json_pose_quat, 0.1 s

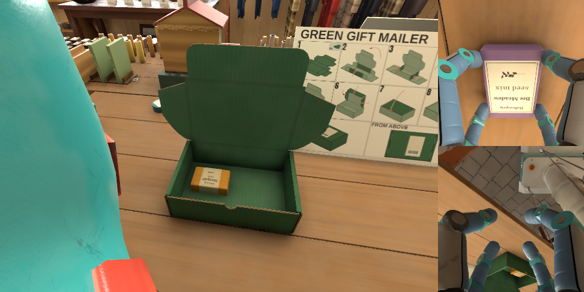R 329 -215 209, -1 20 -98, -71 69 15, 45, tips 0 -29 124, 29 0 123, 0 29 123, -29 0 123. L 72 720 22, -1 0 -100, -11 99 0, 81, tips 0 48 123, 46 0 123, 0 -46 123, -48 0 123. Base. Head 55 42. Camera 123 69 394, 43 61 -67, 82 -57 0
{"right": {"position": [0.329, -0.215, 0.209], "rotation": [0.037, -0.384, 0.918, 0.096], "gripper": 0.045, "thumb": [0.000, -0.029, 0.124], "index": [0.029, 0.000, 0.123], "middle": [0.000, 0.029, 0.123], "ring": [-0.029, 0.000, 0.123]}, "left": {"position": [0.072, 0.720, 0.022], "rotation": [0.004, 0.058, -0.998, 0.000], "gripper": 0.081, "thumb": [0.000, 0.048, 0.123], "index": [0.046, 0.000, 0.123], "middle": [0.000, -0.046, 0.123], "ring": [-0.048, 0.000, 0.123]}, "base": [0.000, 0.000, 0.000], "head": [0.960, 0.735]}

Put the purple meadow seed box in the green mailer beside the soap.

{"right": {"thumb": [0.000, -0.029, 0.123], "middle": [0.000, 0.028, 0.123]}, "left": {"position": [0.072, 0.719, 0.037], "gripper": 0.064, "thumb": [0.000, 0.031, 0.121], "index": [0.020, 0.000, 0.118], "middle": [0.000, -0.018, 0.117], "ring": [-0.020, 0.000, 0.118]}}
